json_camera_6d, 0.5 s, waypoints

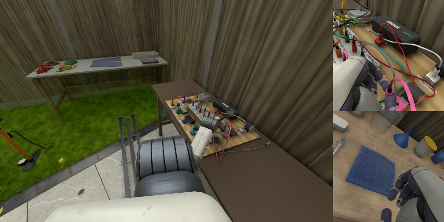R 383 607 -209, 0 81 59, 100 -5 7, 6, tips 18 32 106, 18 62 108, 7 44 74, -10 40 66, -22 39 59. L 356 111 787, 68 60 43, -1 59 -81, 2, tips 18 -35 107, 18 -58 109, 6 -45 63, -10 -43 56, -22 -41 51. Base. Head 85 36. Camera 1431, 0 -81 -59
{"right": {"position": [0.383, 0.607, -0.209], "rotation": [-0.087, -0.585, 0.807, 0.996, -0.048, 0.073], "gripper": 0.006, "thumb": [0.018, 0.032, 0.106], "index": [0.018, 0.062, 0.108], "middle": [0.007, 0.044, 0.074], "ring": [-0.010, 0.040, 0.066], "little": [-0.022, 0.039, 0.059]}, "left": {"position": [0.356, 0.111, 0.787], "rotation": [0.737, -0.539, -0.408, -0.015, 0.590, -0.807], "gripper": 0.002, "thumb": [0.018, -0.035, 0.107], "index": [0.018, -0.058, 0.109], "middle": [0.006, -0.045, 0.063], "ring": [-0.010, -0.043, 0.056], "little": [-0.022, -0.041, 0.051]}, "base": [0.000, 0.000, 0.000], "head": [1.482, 0.630]}

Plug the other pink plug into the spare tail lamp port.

{"right": {"position": [0.382, 0.607, -0.209], "rotation": [-0.088, -0.585, 0.807, 0.996, -0.048, 0.073], "gripper": 0.007, "thumb": [0.018, 0.031, 0.106], "index": [0.018, 0.062, 0.107], "middle": [0.007, 0.044, 0.074], "ring": [-0.010, 0.040, 0.066], "little": [-0.022, 0.039, 0.059]}, "left": {"position": [0.381, 0.104, 0.779], "rotation": [0.737, -0.539, -0.408, -0.015, 0.590, -0.807], "gripper": 0.001, "thumb": [0.019, -0.049, 0.099], "index": [0.021, -0.044, 0.100], "middle": [0.006, -0.045, 0.063], "ring": [-0.010, -0.043, 0.056], "little": [-0.022, -0.042, 0.051]}, "base": [0.000, 0.000, 0.000], "head": [1.481, 0.630]}
